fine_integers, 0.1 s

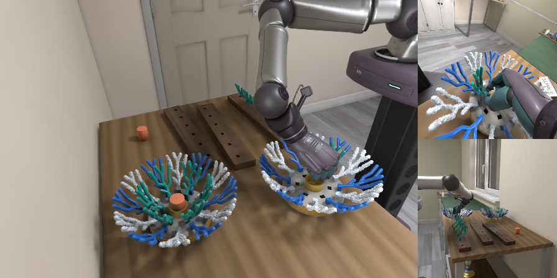R 402 150 44, -27 -11 -96, -41 91 1, 0, tips 17 38 124, 16 57 125, 6 45 63, -10 43 56, -22 42 51. Base. Camera 810 532 508, -25 -78 -57, -94 34 -6
40156,15000,4388,5941,-27922,713,0,1727,3760,12366,1592,5707,12529,641,4508,6303,-1019,4325,5596,-2182,4152,5062,0,0,0

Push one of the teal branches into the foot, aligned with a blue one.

40119,14773,3861,5918,-27927,824,0,1906,6127,11379,2058,3291,11437,637,4513,6299,-1056,4278,5581,-2140,4153,5053,-17,4,1
